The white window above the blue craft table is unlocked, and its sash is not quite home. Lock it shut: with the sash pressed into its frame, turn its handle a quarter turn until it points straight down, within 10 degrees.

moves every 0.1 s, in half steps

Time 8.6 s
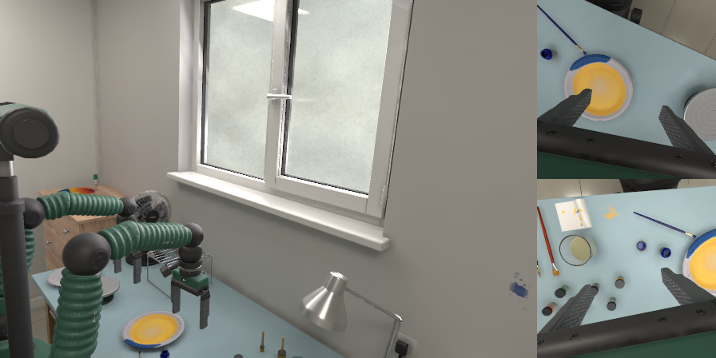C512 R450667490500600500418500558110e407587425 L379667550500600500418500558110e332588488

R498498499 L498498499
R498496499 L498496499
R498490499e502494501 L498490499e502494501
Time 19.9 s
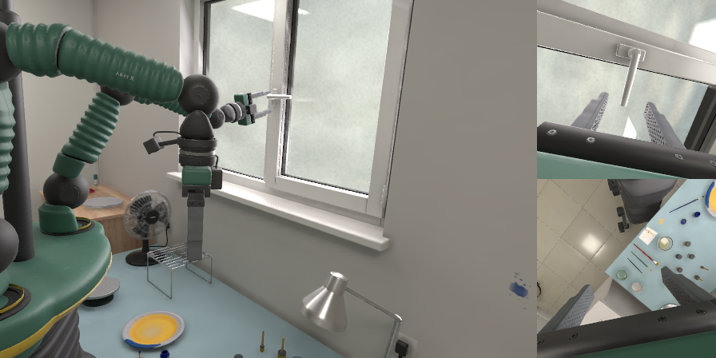C512 R470569403500600500481500598110e394489386 L501497595566474570482403482060e394497502

L503488505502502501500
hold
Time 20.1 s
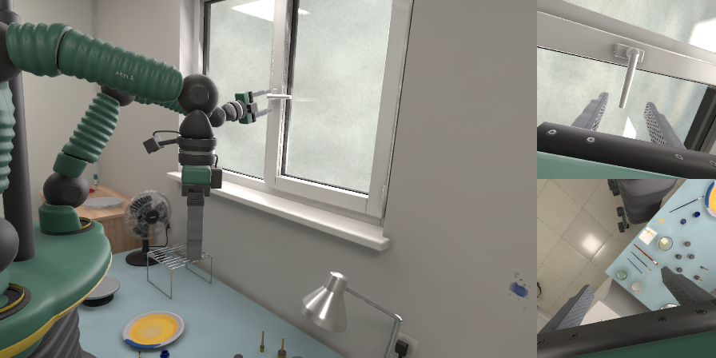C512 R470569404500600500481500598110e394489386 L502496596567474570482403482060e393497504

L500496494
L500496494
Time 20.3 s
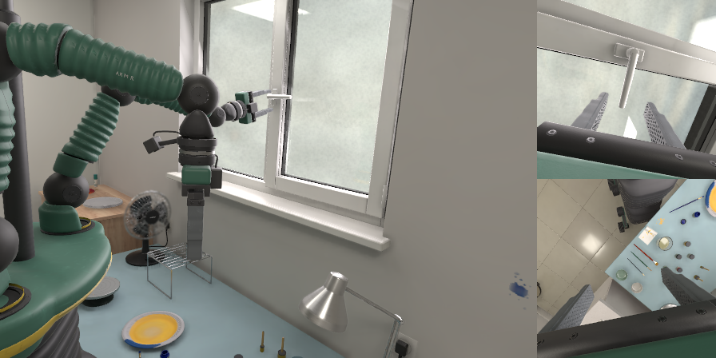C512 R470569403500600500481500598110e394489386 L502496596567474570482403481060e393497504

hold
L503496500
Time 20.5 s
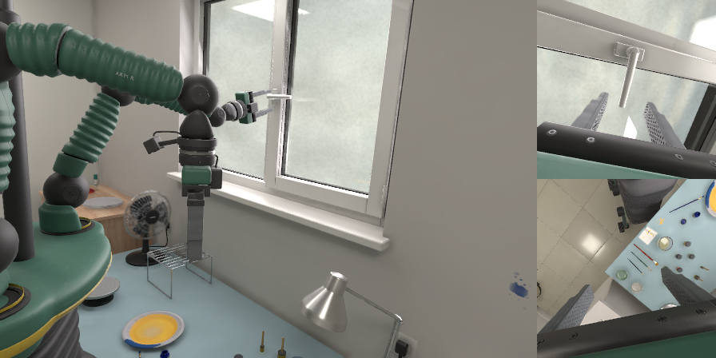C512 R470569403500600500481500598110e394489386 L502496596567474570482403481060e393497504

L523492510
L548486521500500497492
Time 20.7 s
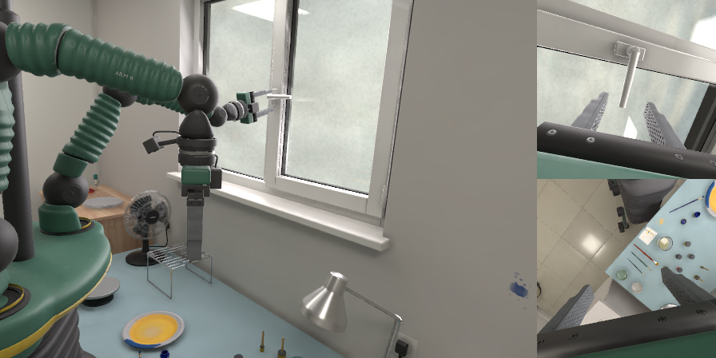C512 R470569403500600500481500598110e394489386 L504496597567474570482403481060e395499505

L565482533
L566482540500500500490
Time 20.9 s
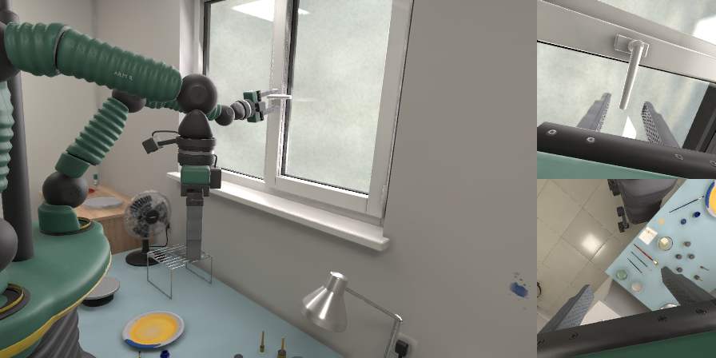C512 R470569403500600500481500598110e394489386 L511494601567474570481403482052e401503509

L555482540500500500500
L540482530500500500488
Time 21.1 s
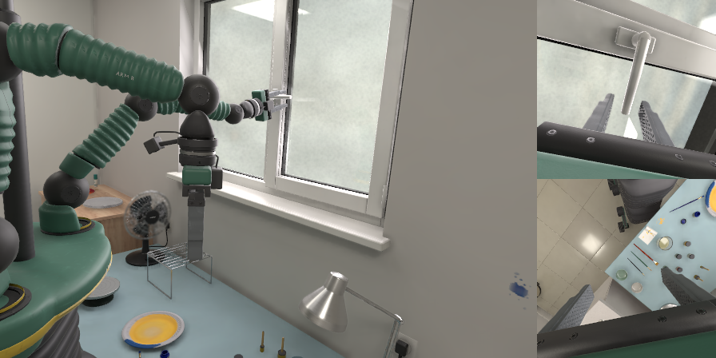C512 R470569403500600500481500598110e394489386 L518493605567474570482403482042e407509513

L523484520
L511486509
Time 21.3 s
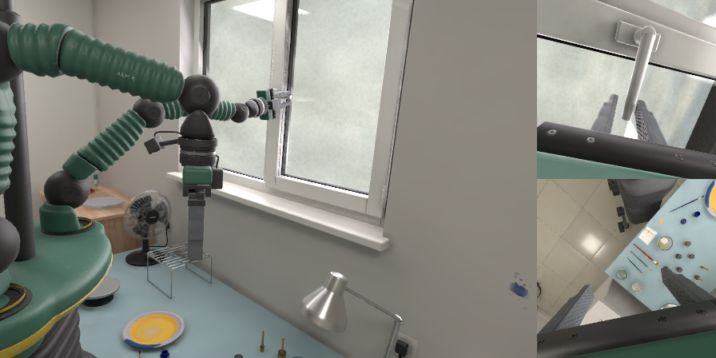C512 R470569404500600500481500598110e394489386 L521492608567475570482403482030e411513515

L502490501
hold
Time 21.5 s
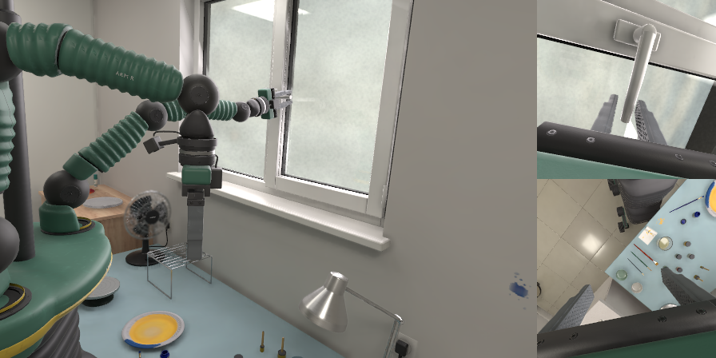C512 R470569403500600500481500598110e394489386 L522491609567475570482403482030e412514516

hold
L497496497501500498470
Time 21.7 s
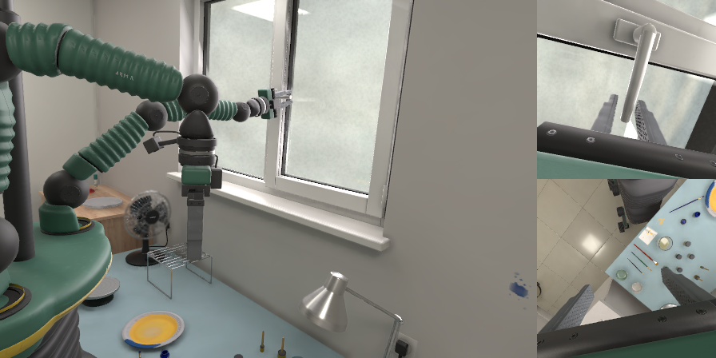C512 R470569403500600500481500598110e394489386 L522491609567474570482403482030e412514516

L497496497
hold
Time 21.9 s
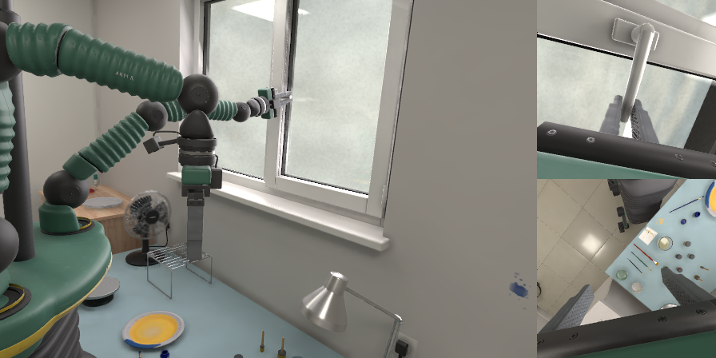C512 R470569403500600500481500598110e394489386 L522491609567474570481404481017e412515516

hold
L498500499
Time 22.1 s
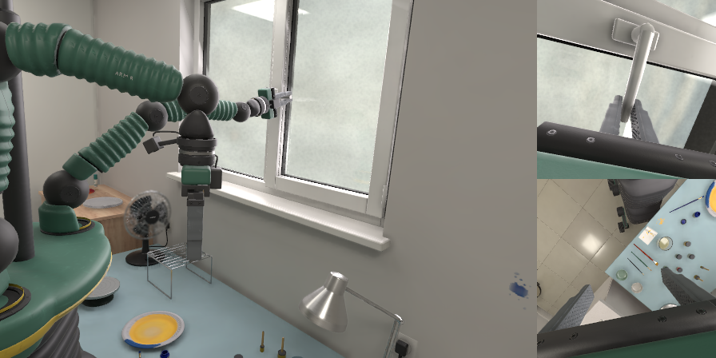C512 R470569403500600500481500598110e394489386 L522491609567474570481404481017e412515516

L503500503
L508500509
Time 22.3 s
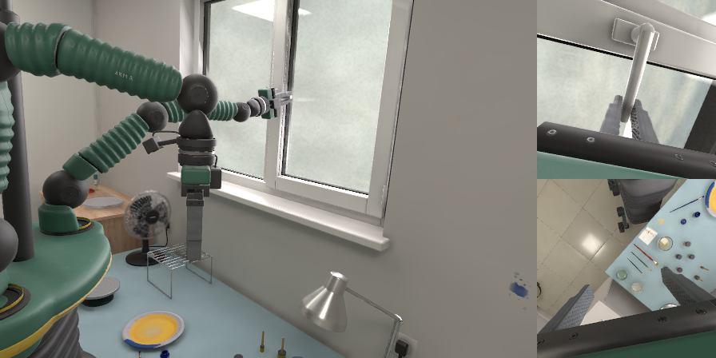C512 R470569403500600500481500598110e394489386 L522491610567474569482404481017e413516516

L511500512
L512500511
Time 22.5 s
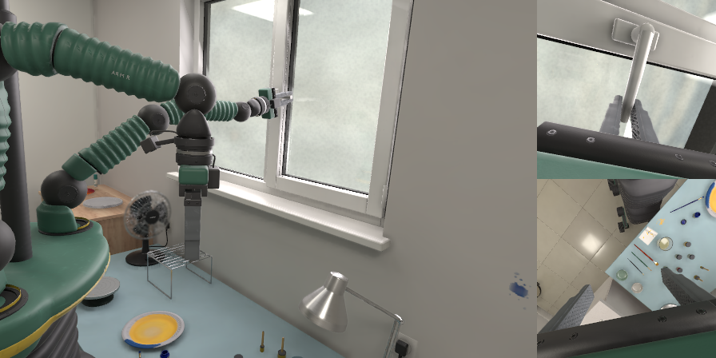C512 R469569402500600500481500598110e394489386 L522491610567474569482403481017e414518517

L514500512
hold
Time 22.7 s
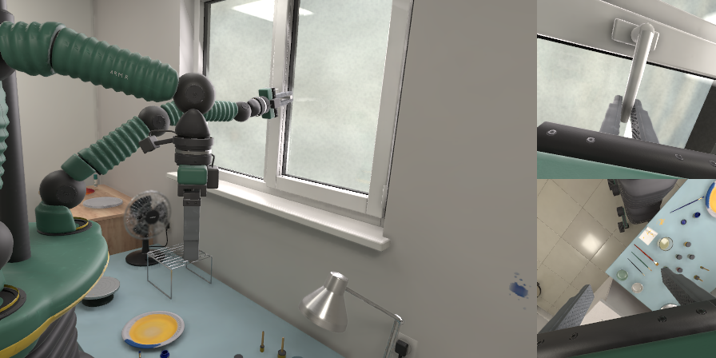C512 R469569402500600500481500598110e394489386 L522491610567474570482403481017e415519518

hold
hold
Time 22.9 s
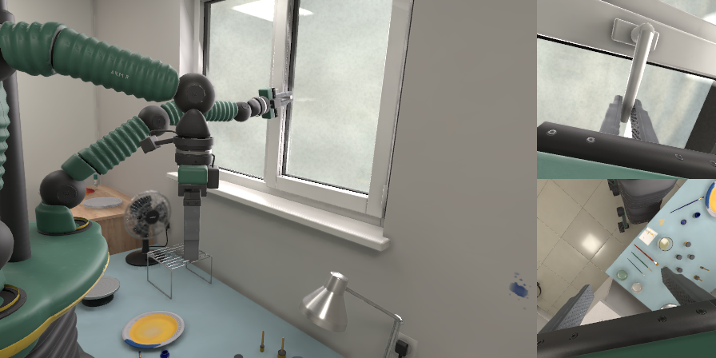C512 R469569402500600500481500598110e394489386 L522491610567474570482403481016e415519517

L512502513
L514510518
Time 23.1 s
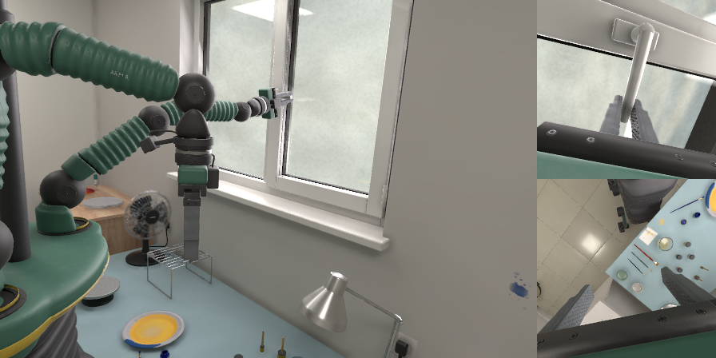C512 R469569402500600500481500598110e394489386 L522491610567474570482403481016e415519518

L516520522
L517532526502500504500
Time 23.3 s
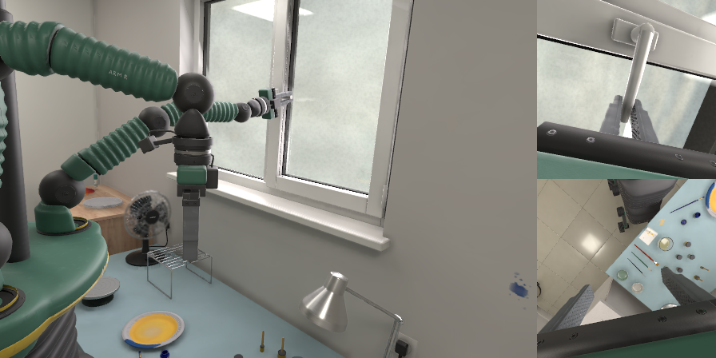C512 R468569401500600500481500598110e394489386 L522490610567473569481404480017e416520518

L517546529505500510500
L518556531511500518500
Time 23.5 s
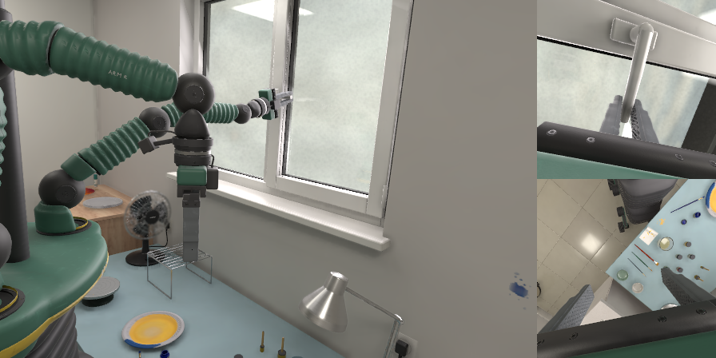C512 R469569401500600501481499598110e395489386 L522491610567471568481404477017e416520519

L516564533513500525500
L515568534510500525500e481510531
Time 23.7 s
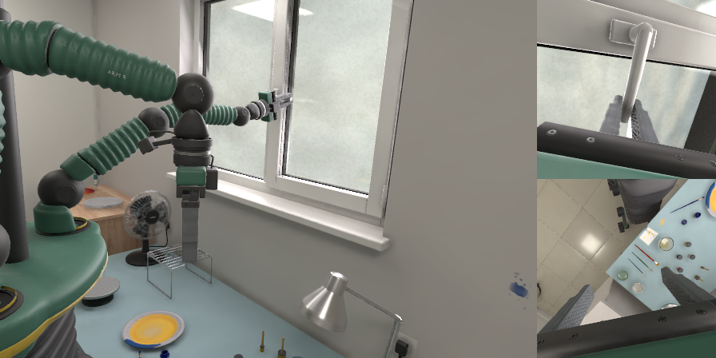C512 R468569401500600501481499598110e395489386 L522492610569470566486405472017e415521521

L515564534507500522500e468514549
L514554536502498515500e473516543
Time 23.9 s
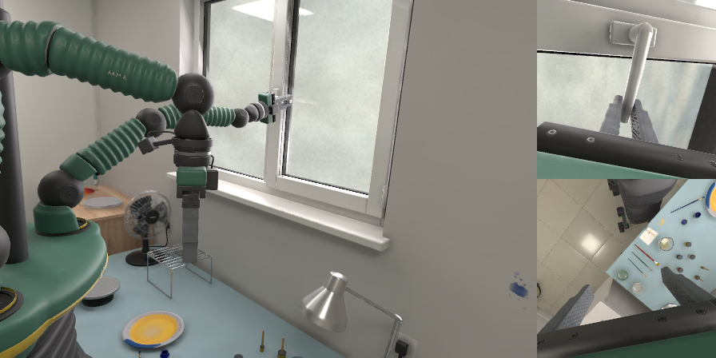C512 R469569401500600501481499598110e395489386 L522494610570471565490406468017e411522525

L512546535e489512522
hold
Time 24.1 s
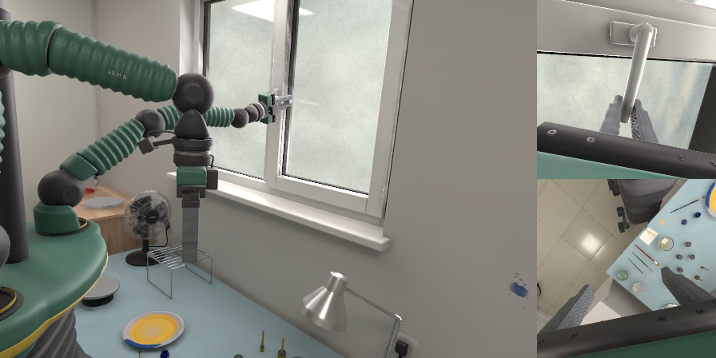C512 R469569401500600501481499598110e395489386 L522494610570471565490406468017e410523528

hold
hold
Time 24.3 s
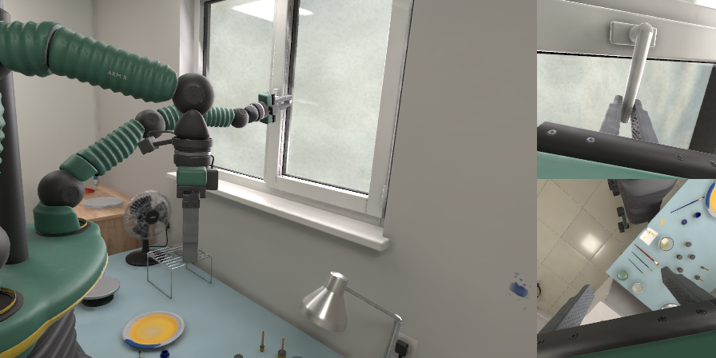C512 R469569401500600501481499598110e394489386 L522494610570471565491406468017e410523528

hold
L511550536498498517500
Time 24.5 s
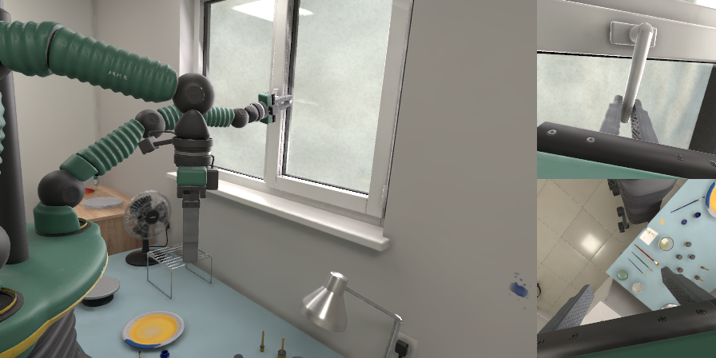C512 R469569401500600501481499598110e394489386 L522494610570471565491406468017e409523528

L510558540500496527500
L506568545502494537500
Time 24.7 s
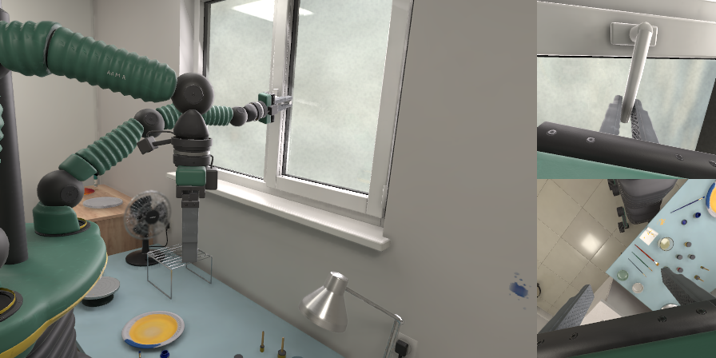C512 R468569400500600501481499598110e394489386 L522496610572476565498406467017e409522528

L502574547507490543500
L495576551511488545500
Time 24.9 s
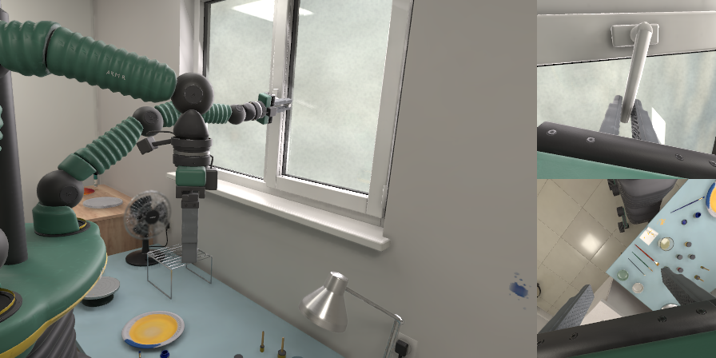C512 R469569400500600501481499598110e394489386 L522498611574482565509407464017e409521527

L491576556516488546500
L487576560517486547500
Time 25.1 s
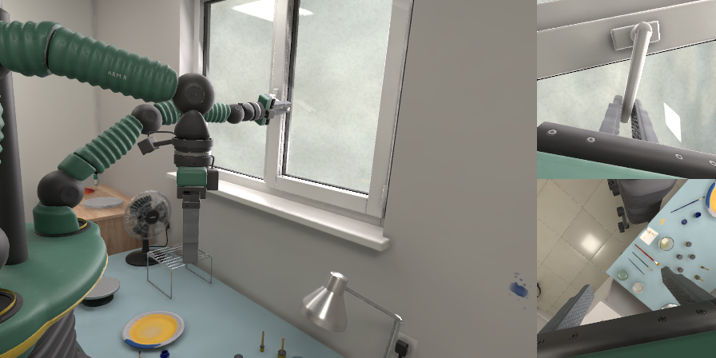C512 R469569400500600501481499598110e394489386 L521502611575487565521412458017e408519526

L482574564520486544500
L476572567521486543500
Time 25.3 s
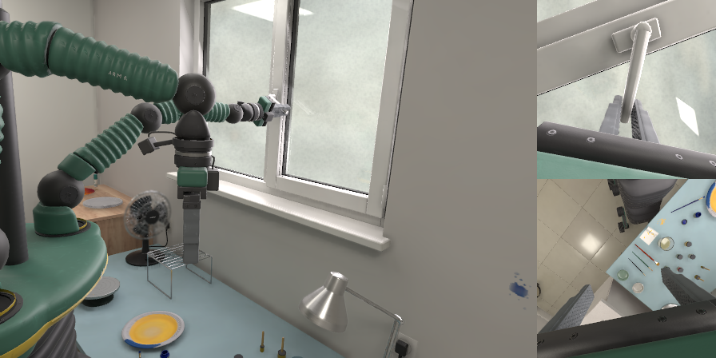C512 R469569400500600501481499598110e394489386 L520505613574491566533418452017e408518525

L471568570523484544500e505490486
L468564573524486542500e505494488
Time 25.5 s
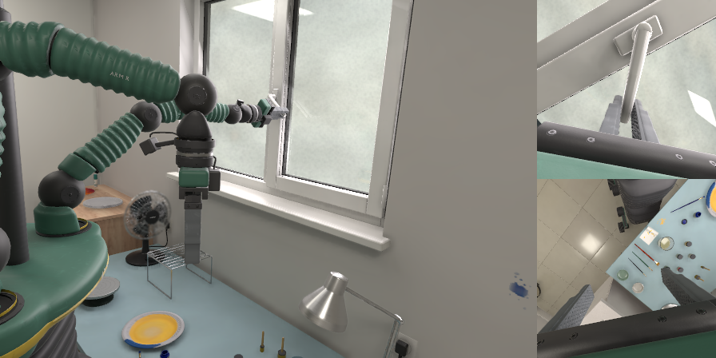C512 R470569400500600501481499598110e394489386 L518508614574496568544427447017e407517524

L464558575525488541500e504494493
L460552576525488541500e500494494
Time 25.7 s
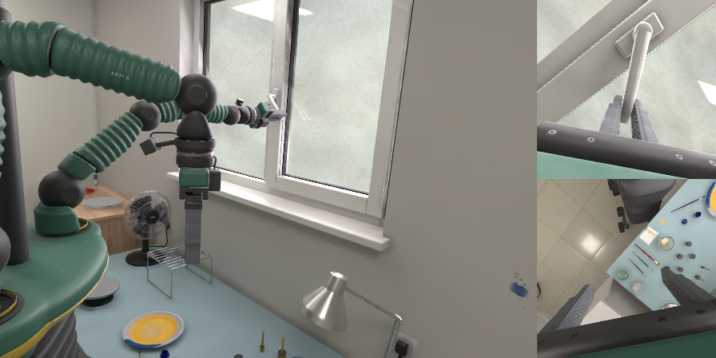C512 R470569400500600501481499598110e394489386 L516511616573498568553438442017e406517525

L457548579527488539500
L454542580528488538500
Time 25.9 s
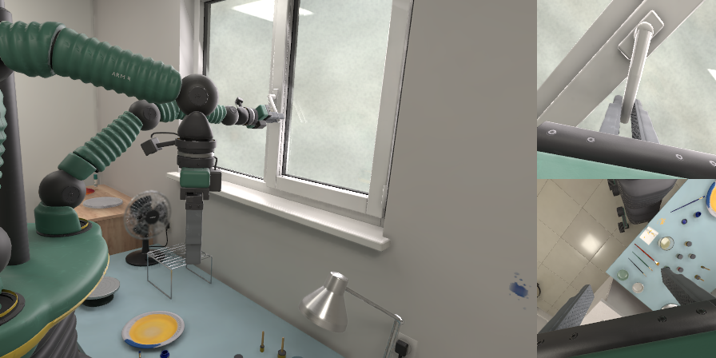C512 R470569400500600501481499598110e394489386 L514513619572501569560450438017e405516525

L451536580528488538500
L450530581526490537500
